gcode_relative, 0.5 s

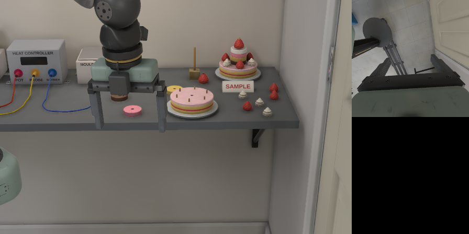R 190 -424 276, 6 -1 -100, 55 -83 4, 110. Camera -398 -1152 733, 63 65 -43, 72 -70 -1

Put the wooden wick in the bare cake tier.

G91 G1 X0.3 Y-0.1 Z-51.5
